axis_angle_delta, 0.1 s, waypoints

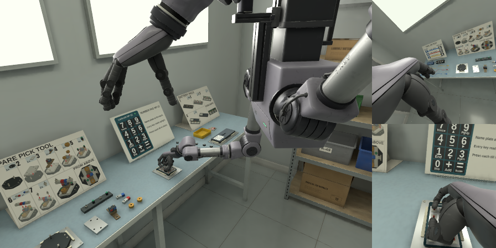R 500 -341 23, 38 31 -87, 64 -77 0, 11, tips 16 28 108, 22 64 110, 5 44 74, -11 40 66, -27 38 59. L 411 317 631, 0 0 -100, -100 0 0, 96, tips 15 12 123, 26 -105 124, 5 -106 125, -16 -106 122, -40 -102 103. Base. Camera 306 742 759, 5 -92 -39, -100 -4 -3

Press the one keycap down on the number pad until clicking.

right position: -0.1 0.0 -1.1; rotation: -0.83 0.55 0.09 0.2; gripper: 1.1; thumb: -0.1 0.1 0.1; index: 0.0 0.0 0.0; middle: 0.0 0.0 0.0; ring: 0.0 0.0 0.0; little: 0.0 0.0 0.0
left position: 0.0 0.0 0.0
base: 0.0 -0.1 0.0
